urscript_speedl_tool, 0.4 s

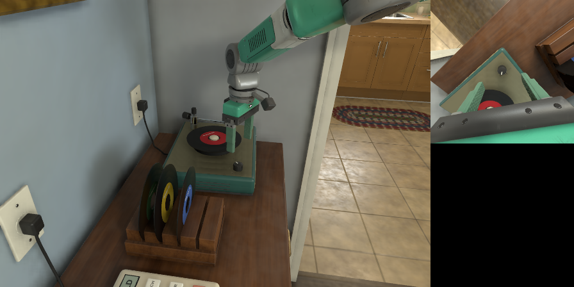R 71 411 741, 0 100 0, -56 0 -83, 80. Base. Camera 565, 1 49 87, 100 -1 0

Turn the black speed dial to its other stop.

speedl(in_tool([0.001, 0.000, -0.005, 0.00, 0.00, 0.00]), a=5)
rq_move(70)
set_base([0.000, 0.000, 0.000])
